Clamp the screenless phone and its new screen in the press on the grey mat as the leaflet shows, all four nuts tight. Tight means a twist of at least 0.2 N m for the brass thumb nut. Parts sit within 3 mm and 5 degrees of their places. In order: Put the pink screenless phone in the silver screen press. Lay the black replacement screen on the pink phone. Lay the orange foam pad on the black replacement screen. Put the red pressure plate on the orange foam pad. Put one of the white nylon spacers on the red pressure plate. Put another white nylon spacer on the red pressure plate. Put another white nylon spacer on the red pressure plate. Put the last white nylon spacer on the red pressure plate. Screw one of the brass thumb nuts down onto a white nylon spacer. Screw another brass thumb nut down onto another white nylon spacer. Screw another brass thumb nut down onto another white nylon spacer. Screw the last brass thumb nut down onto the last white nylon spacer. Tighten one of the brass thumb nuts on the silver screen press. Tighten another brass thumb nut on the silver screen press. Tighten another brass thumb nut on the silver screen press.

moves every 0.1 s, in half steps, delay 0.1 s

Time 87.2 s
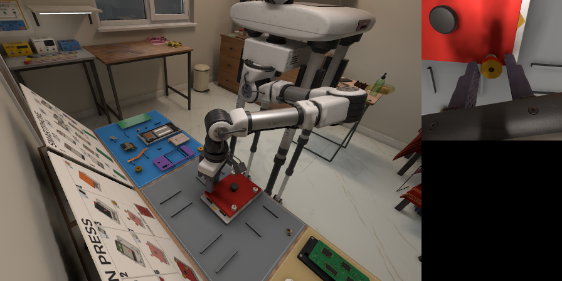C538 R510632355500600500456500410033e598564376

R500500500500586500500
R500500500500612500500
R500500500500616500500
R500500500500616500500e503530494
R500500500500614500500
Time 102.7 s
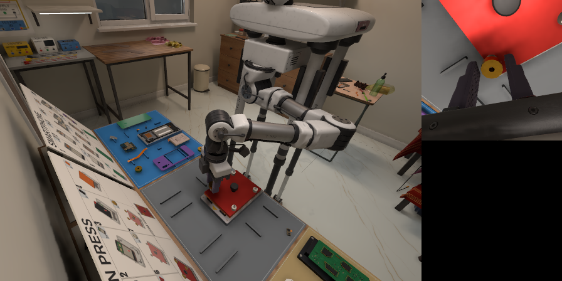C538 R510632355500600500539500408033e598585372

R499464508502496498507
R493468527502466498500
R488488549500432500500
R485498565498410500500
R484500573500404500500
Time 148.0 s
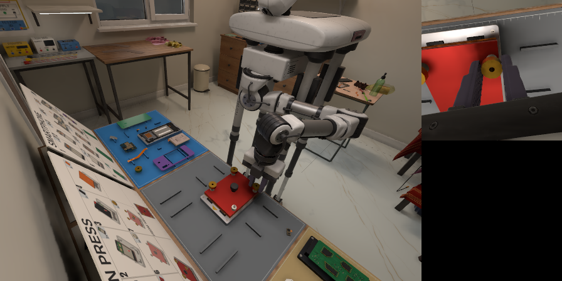C538 R546632355501600501571500429026e624590395

hold
R500502500500502500500
hold
R500500502
hold
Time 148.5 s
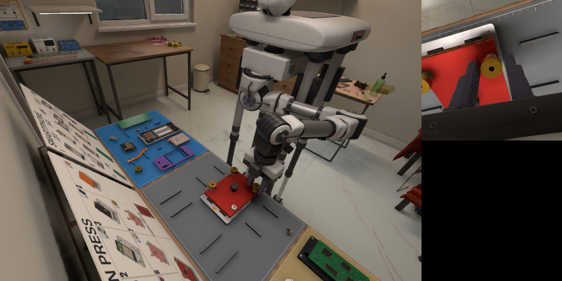C538 R545632355501600500565500424033e624591395

hold
hold
R500500500500454500500
R500500500500408500500e503452510
R500500500498386500500e504432517
R502498498498384500500
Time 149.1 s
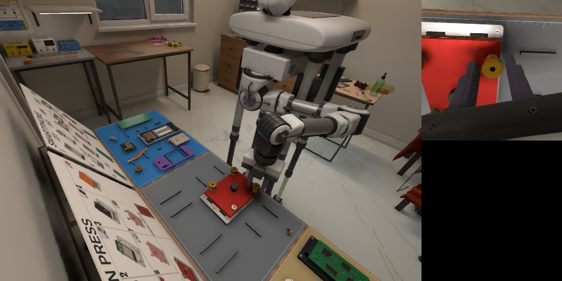C538 R545632355501600501590500457033e625587396

R500500500498384500500
R500500498500384500500e497464508
R500500500500386500500
R500498500498386500500e499480506
R500500500498386500500
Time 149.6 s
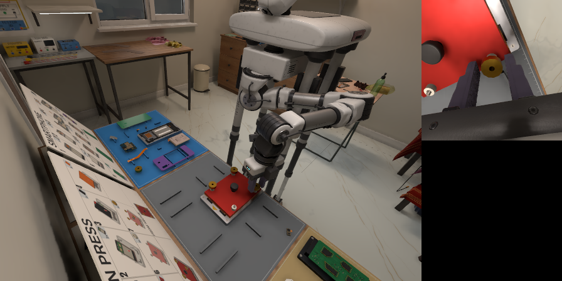C538 R545632355501600501583499556033e624575398

R500500500498384500500
R502500500498384500500
R500500500498386500500
R500500500500386500500
R500500500500384500500e497482506
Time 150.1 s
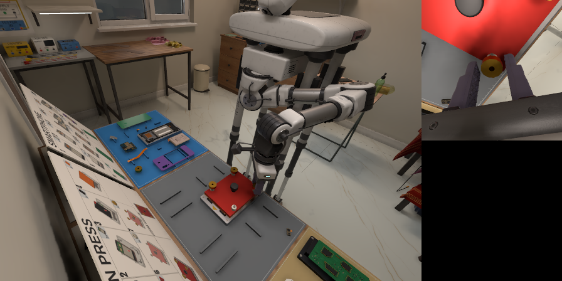C538 R545632355501600501483500599033e623566401

R500500500498384500500e502506500
R500500500498386500500e504512498
R500500500498386500500e500500500
R500500500498386500500e502508498
R500500500498386500500
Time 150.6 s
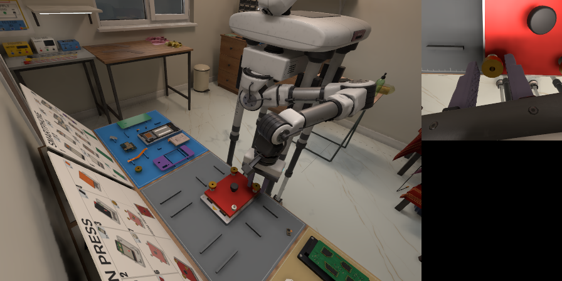C538 R545632355501600500411500545033e623567401

R498500500498384500500e498498500
R500498500500384500500e500500500
R500500500500386500500
R500500500498386500500e500500500
R500500500498384498500e500504498
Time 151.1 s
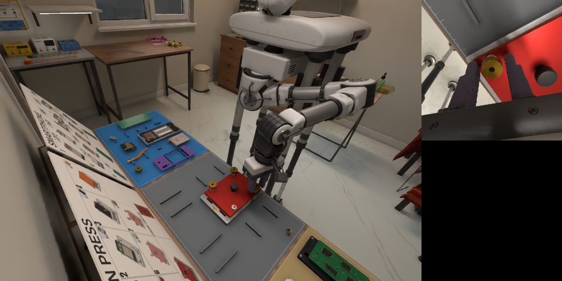C538 R545632355500600500416501446033e623566401

R500500500500384500500e500510496
R500500500500392500486e500506498
R500500500500428500500
R500500500500474500500
R500500500500536500500
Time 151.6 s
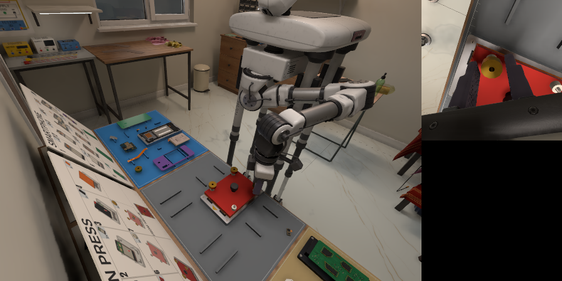C538 R545632355500600501484501401030e623567401

R500500500500586500500
R500500500500612500500
R500500500502616500500e507542489
R500500500502614500500
R500502500502614500500
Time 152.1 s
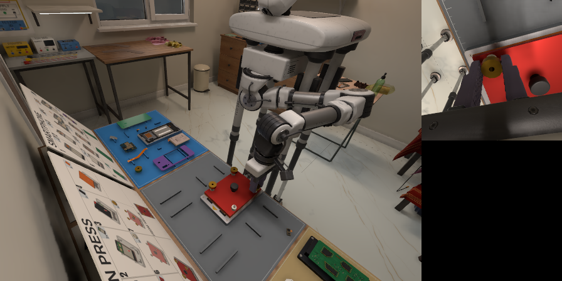C538 R545632355501600500417501444025e624573399

R500502500502616500500
R500502500502616500500
R500502500502614500500
R500502500502614500500
R500502500502616500500
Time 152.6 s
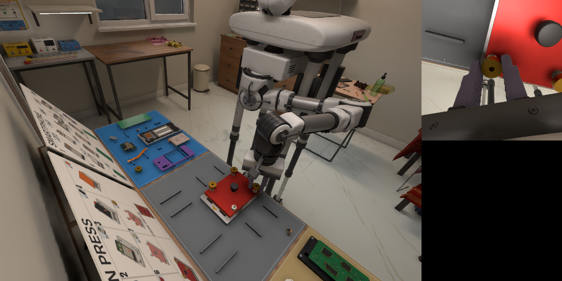C538 R545632355501600500409501542025e625581397

R500502500502616500500
R500502500502616502500e500506500
R500502500502614502500e500496502
R500502500502614500500
R500500500502616500500
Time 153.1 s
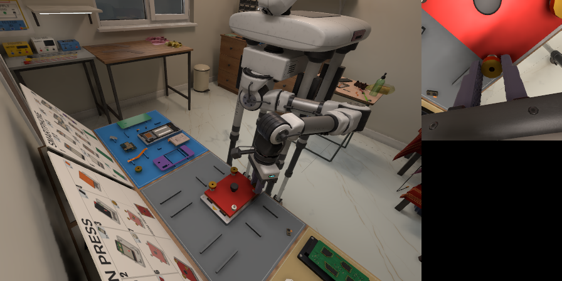C538 R545632355500600500491500600025e625584396

R500500500502616500500e502496502
R500500500502614500500e500488502
R500502500502614500500
R500502500502616500500e500510498
R500500500502616500500e500488502
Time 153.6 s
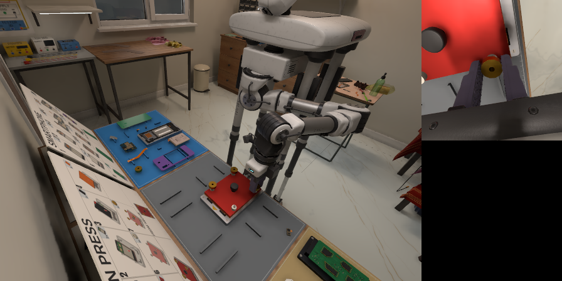C538 R545632355500600500587500549025e625586396

R500500500502614500500
R500502500502614500500
R500502500502616500500
R500502500500616500500
R500502500500608500514
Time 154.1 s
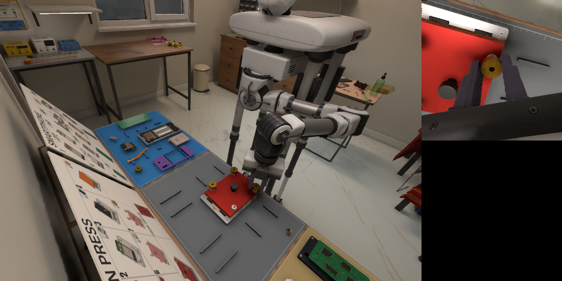C538 R546632355500600500587500450025e625589395

R500502500500572500508
R498500500500534500500
hold
R498500500500502500500
hold
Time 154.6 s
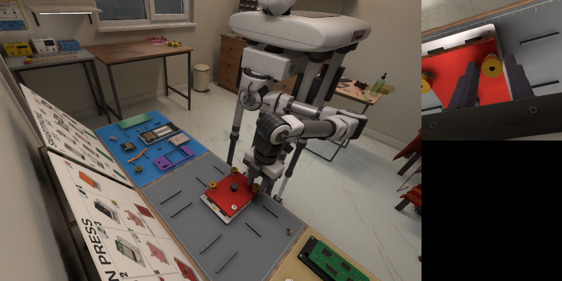C538 R545632355500600500565500424033e624591395

hold
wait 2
R502500500500454500500
R502500500500408500500e505452513
R500500500498386500500e500432514
R500500500498384500500
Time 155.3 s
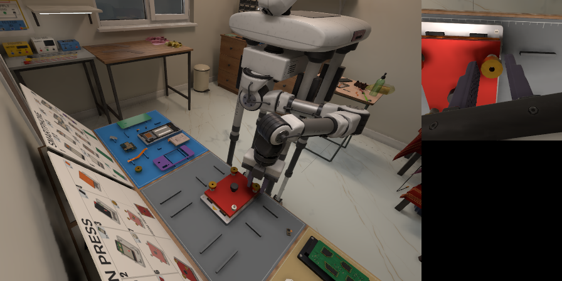C538 R545632355501600500594499467033e625583397

R500500500498386500500
R500500498500386500500
R500500500500384500500e495462507
R500500500498384500500e501470510
R502500500498386500500e499484506
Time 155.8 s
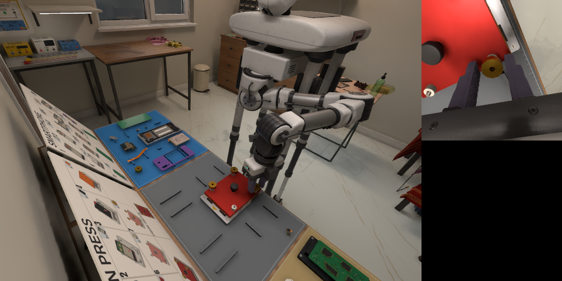C538 R545632355501600500576499565033e624574399

R500500500498386500500
R500498500498384500500
R500498500498384500500
R500500500500386500500
R500500500500386500500e495478506
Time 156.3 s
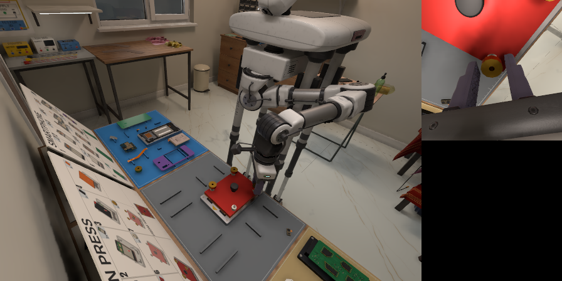C538 R545632355501600500493500600033e623569400

R500500500498386500500e502504500
R500500500498384500500e504512498
R500500500498384500500
R500500500498386500500e500502500
R500500500498386500500e500502500
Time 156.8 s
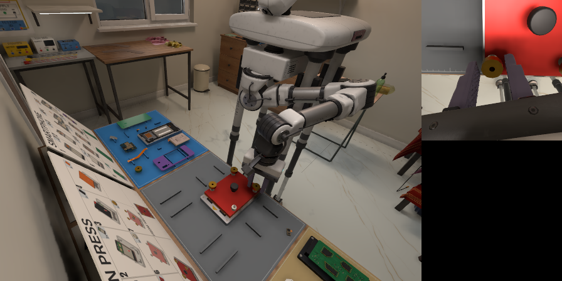C538 R545632355501600500410500545033e623566401

R500500500498386500500e500496502
R500500500500384500500e500500500
R500500500500384500500e498496500
R500500500498386500500e498508496
R500500500498386498500e500502498
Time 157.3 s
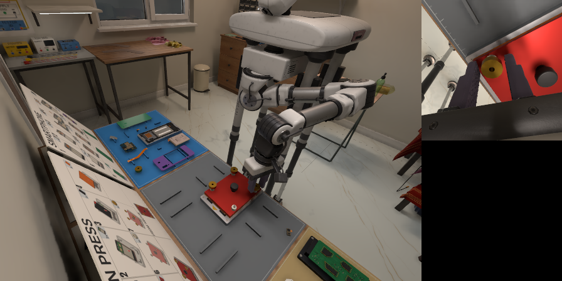C538 R545632355500600500422500437033e623566401

R500500500500386500500e498494502
R500500500500392500486e498502498
R500500500500426500500
R500500500500474500500
R500500500500536500500e503518494
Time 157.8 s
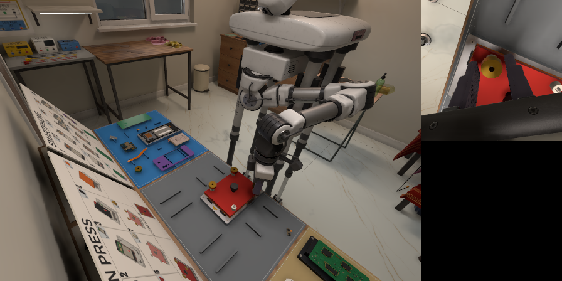C538 R545632355500600501484501401033e623567401

R500500500500586500500
R500500500500610500500
R500500500502616500500
R500500500502616500500
R500502502502616500500e503540490
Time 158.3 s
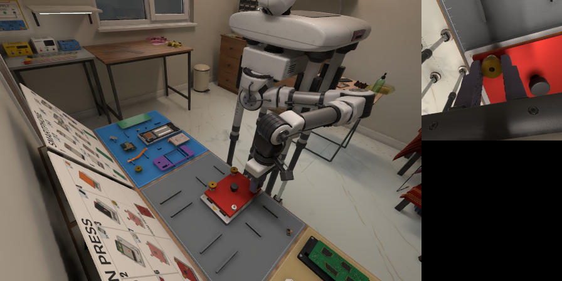C538 R545632355501600501412501453024e624575398

R500502502502614500500
R500502502502614502500
R500502502502616500500
R500502502502616500500
R500502502502616500500
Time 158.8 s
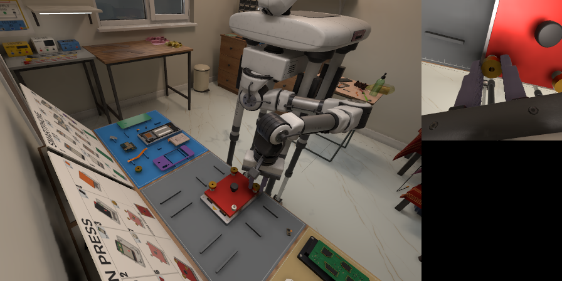C538 R545632355501600500415501552023e625583397

R500502502502614500500
R500502502504614500500e500498500
R502502500504616500500
R502502500502616500500
R500502500502614500500
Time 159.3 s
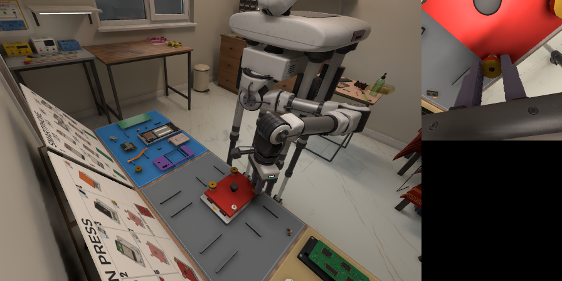C538 R545632355500600500502500600023e625586396

R500502500502614500500e500486502
R500502500502616500500
R502502500502616500500
R500502500502614498500
R500502500502614498500e498486500
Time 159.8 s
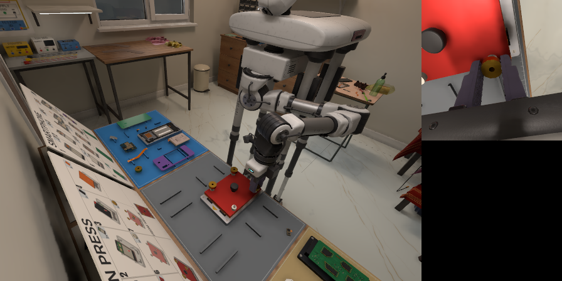C538 R545632355500600500581500558023e625587396

R500502498502616500500e498480502
R500502498502616500500
R500502498502614500500
R500502500502614500500
R500502500502608500514
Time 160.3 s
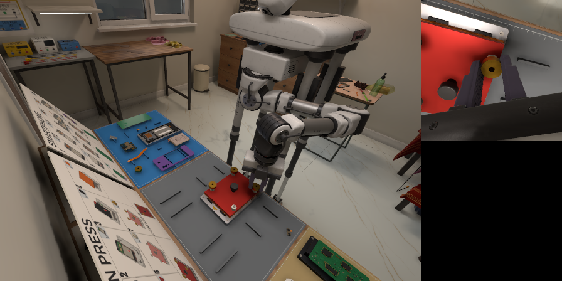C538 R546632355501600500587500450023e625588396

R498502500500574500510
R498502500500534500500
hold
hold
R500498500500500500500
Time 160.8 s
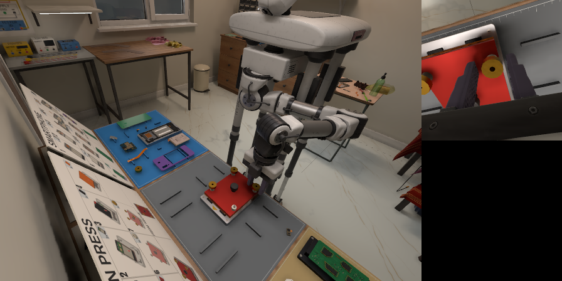C538 R545632355501600500565500424033e624590395

hold
hold
hold
R496480502500498502507
R485464504500490502500e494454499
R450470512500460500500e474428481
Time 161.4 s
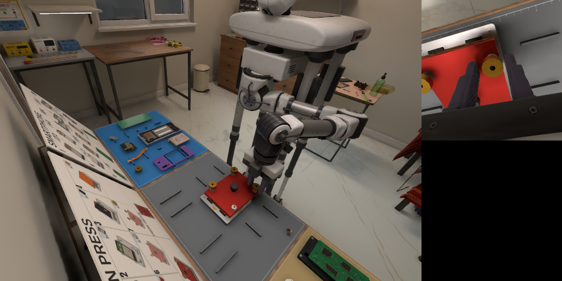C538 R545631355500600500565500424033e624590395

R413488520500430500500e448430458
R391500524500414500500
R388500525500412500500
R388500525500410500500e415472438
R386500525500410502500
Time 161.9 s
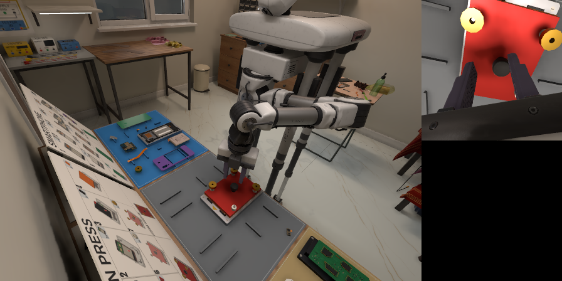C538 R524627360501600500596499472040e610573384

R386500525498410502500
R388500527498410502500
R388500527500410502500e396474462
R386500525500410502500e392502459
R387500523500410500500e389512463
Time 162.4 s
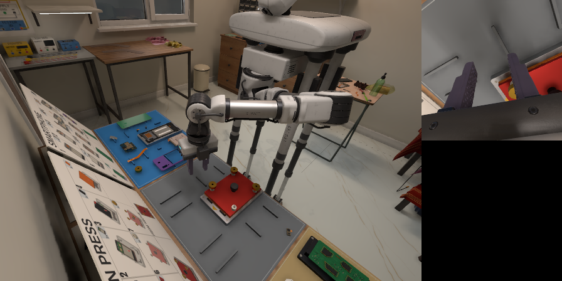C538 R492627368500600501582499558040e579566369

R386500525498412500500e388496477
R388498527498412502500e389502483
R388498527498410502500e390508489
R388502525500410502500e389502499
R391504524500412502500
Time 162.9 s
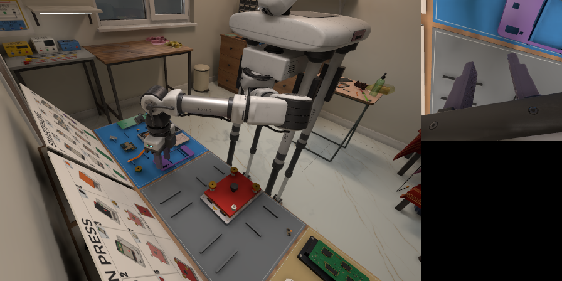C538 R462627375501600501515499599040e549566365

R405512521498422502500
R424524517498436502500
R455538509500462502500
R480542502500484502500
R496530500
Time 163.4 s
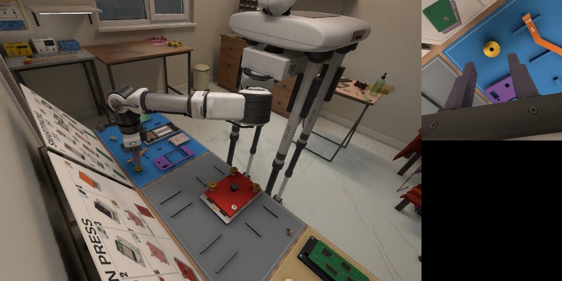C538 R443632379500600501462500593040e532566368

hold
hold
hold
R502516498500502500495
R504530496
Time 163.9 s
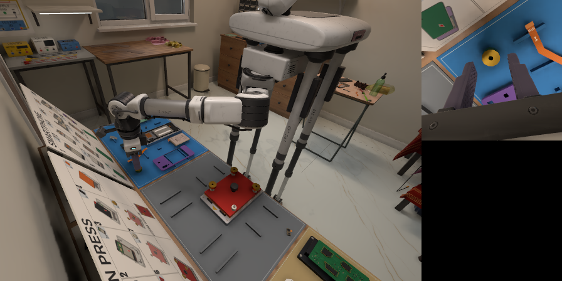C538 R442635379500600500461500592040e532568367

R504536498
R500532498
R500520500
R500510500500500500484
hold
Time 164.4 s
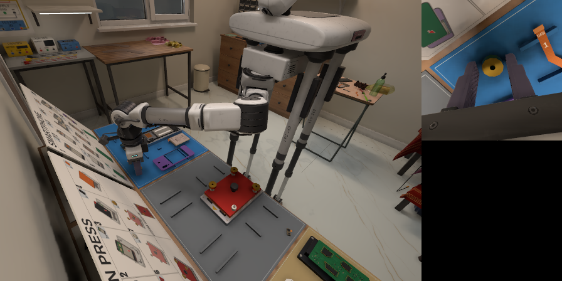C538 R443643379500600500462500592028e532572366

hold
hold
R500498500
R500478500
R504454498
R519430490
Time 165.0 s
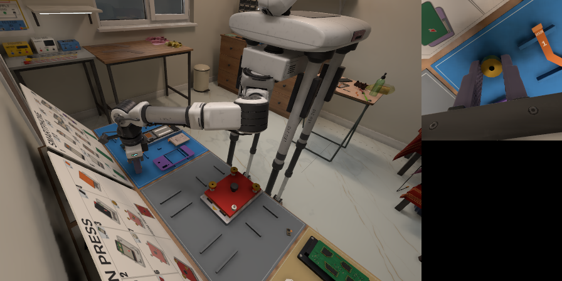C538 R443640379500600500462500592025e532571367

R536422482500494500500e540470501
R551440476500460500500e553492492
R560466471500424500500e561492493
R575488462500406498500e574504490
R587496458500404498500e585504494
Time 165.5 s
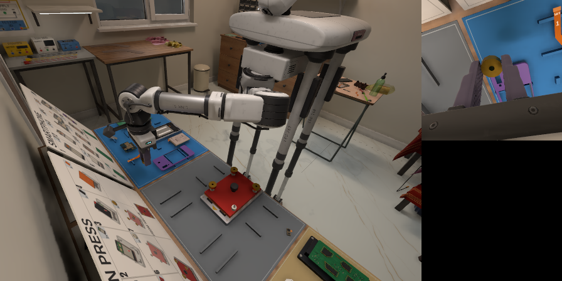C538 R455626373500600500431500573025e543566366

R596500453500406500500e597498501
R598500451500406500500e598502505
R598500453500406500500e596512507
R598502453500406498500e591504514
R598500451500406498500
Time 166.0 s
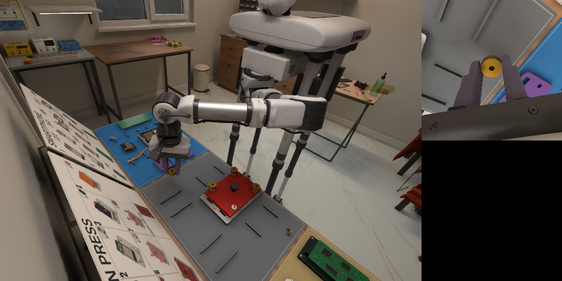C538 R480626361500600500400500495025e568567366

R598498453500408500500e583486530
R598500453500408500500e584510526
R598500453500406500500e577514527
R598500451500406498500
R596500451500408498500
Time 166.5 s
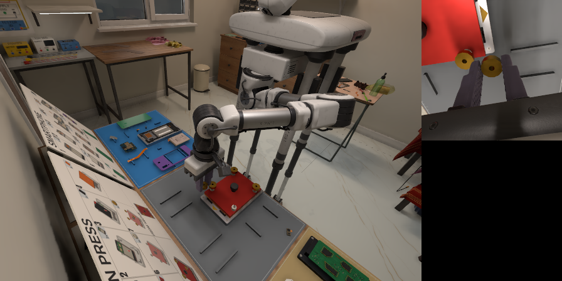C538 R508626347500600500445500417025e594567375

R594500454500410500500
R587500458500418500500
R562506469500442498500
R534512484500466498500
R513510493
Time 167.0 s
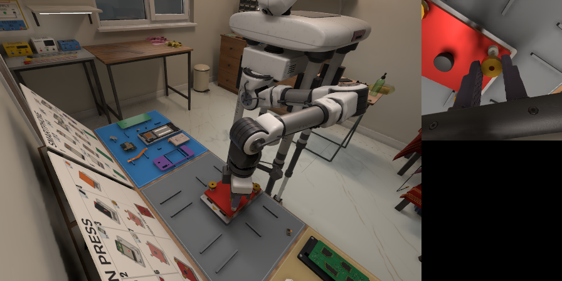C538 R526627338500600501503501400025e604563383

R504504498498496500500
hold
hold
R498508500
R496514500
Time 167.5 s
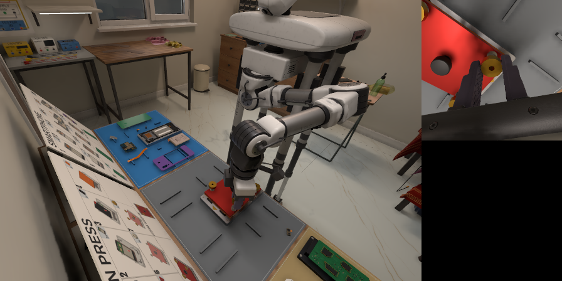C538 R527628338500600500505500400025e604563383

R498516502502500500500
R500512502502508502500
R500508500500544502500e507524495
R500502500500584500500e505532491
R500500500500606500500
